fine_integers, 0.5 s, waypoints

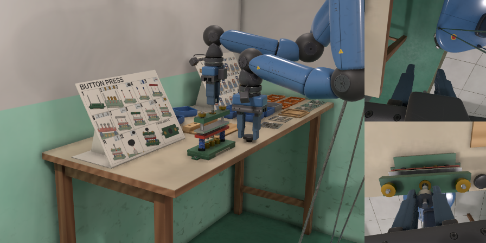R 533 -1 190, 0 0 -100, 9 -100 0, 27. L 325 145 132, 0 0 -100, -100 -7 0, 37. Base. Camera -223 1343 502, 53 -81 -25, -83 -55 0
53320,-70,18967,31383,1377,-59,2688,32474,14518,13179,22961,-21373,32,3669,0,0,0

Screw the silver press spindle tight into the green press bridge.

53265,-69,17861,31386,1378,-44,1674,32442,14523,13202,22939,-21390,29,3669,13,-2,1
